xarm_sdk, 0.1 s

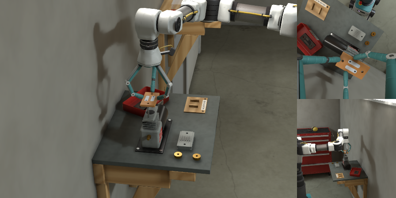R 630 -28 971, 0 -1 -100, 16 99 -1, 48, tips 0 -27 173, 29 14 176, -29 14 176. Base. Camera 567 1456 1832, 4 -87 -50, -100 -3 -4
arm.set_servo_cartesian([630.0, -28.3, 970.9, -179.5, 0.1, 170.8])
arm.set_gripper_position(232)
arm.move_thumb(0.0, -26.6, 173.3)
arm.move_index(28.9, 13.5, 176.0)
arm.move_middle(-29.1, 13.8, 176.1)
base.move(0.0, 0.0, 0.0)

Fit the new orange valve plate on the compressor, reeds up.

arm.set_servo_cartesian([629.8, -27.8, 965.8, -177.5, 0.1, 170.4])
arm.set_gripper_position(159)
arm.move_thumb(0.0, -26.7, 173.8)
arm.move_index(20.7, 11.8, 173.6)
arm.move_middle(-20.2, 11.8, 173.7)
base.move(0.0, 0.1, 0.0)
